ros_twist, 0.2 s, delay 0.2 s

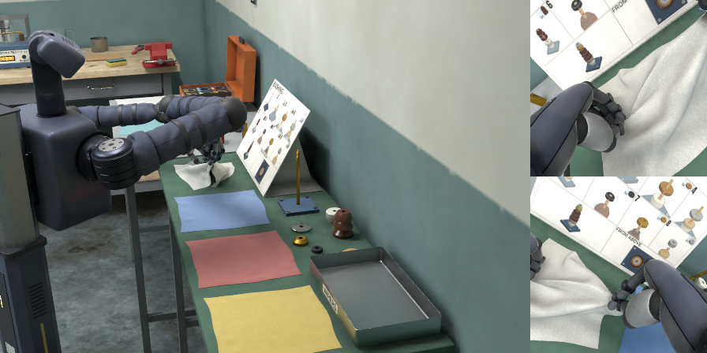R 553 -34 93, 8 7 -99, 81 -58 3, 0, tips 11 51 116, 20 38 121, 4 62 124, -12 47 122, -28 49 110. L 635 97 13, -3 -6 -100, -81 58 -1, 0, tips 17 -51 116, 20 -59 123, 4 -63 122, -12 -66 122, -28 -68 109. Base. Camera -839 -1511 843, 69 62 -37, 66 -75 -2

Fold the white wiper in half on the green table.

right_twist: {linear: {x: 0.000, y: 0.000, z: 0.000}, angular: {x: 0.00, y: 0.00, z: 0.00}}
right_gripper: {position: 0.000}
right_thumb: {thumb_x: 0.000, thumb_y: 0.000, thumb_z: 0.000}
right_index: {index_x: 0.000, index_y: 0.000, index_z: 0.000}
right_middle: {middle_x: 0.000, middle_y: 0.000, middle_z: 0.000}
right_ring: {ring_x: 0.000, ring_y: 0.000, ring_z: 0.000}
right_little: {little_x: 0.000, little_y: 0.000, little_z: 0.000}
left_twist: {linear: {x: 0.002, y: 0.000, z: -0.003}, angular: {x: 0.00, y: 0.00, z: 0.00}}
left_gripper: {position: 0.000}
left_thumb: {thumb_x: -0.010, thumb_y: 0.053, thumb_z: 0.031}
left_index: {index_x: 0.000, index_y: -0.025, index_z: 0.018}
left_middle: {middle_x: -0.001, middle_y: -0.009, middle_z: 0.013}
left_ring: {ring_x: 0.000, ring_y: 0.012, ring_z: 0.000}
left_little: {little_x: 0.000, little_y: 0.013, little_z: 0.000}
cmd_vel: {linear: {x: 0.000, y: 0.000}, angular: {z: 0.00}}
